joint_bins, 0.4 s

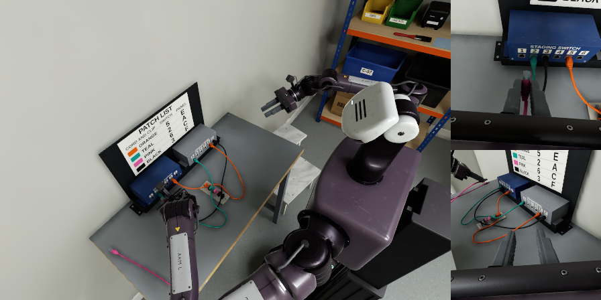R joints 107 103 -108 119 -31 32 -111, 479 -279 234, 53 75 -39, 82 -58 0, 30. L joints 74 70 -78 117 -50 -34 -62, 577 257 133, 72 -6 -69, -7 -100 0, 13. Torso joints 728. Base. Camera 83 458 965, 43 -49 -76, -79 -61 -6

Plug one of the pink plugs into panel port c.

128 129 129 129 127 128 128 69 141 69 124 135 67 88 210 1 127 128 128 128
